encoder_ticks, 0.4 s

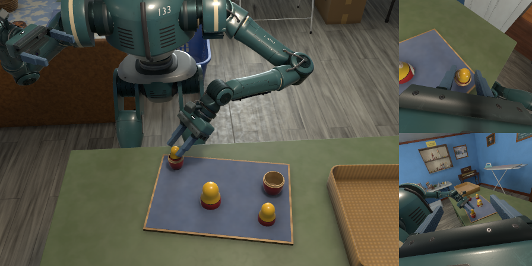R joints -9 46 53 141 -50 70 -24, 282 -230 1140, 41 91 -7, 91 -41 -2, 110. L joints 42 54 -58 128 -119 50 5, 410 75 870, 36 -65 -67, -87 -49 1, 43. Torso joints 338. Base. Camera 1231 128 1703, -73 2 -69, 5 100 -2
1940,2570,2646,3649,1482,2842,1776,110,2529,2667,1384,3503,692,2616,2100,43,338,0,0,2048

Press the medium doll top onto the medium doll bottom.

1941,2570,2646,3648,1482,2842,1775,110,2568,2765,1441,3470,870,2612,1987,57,338,0,0,2048
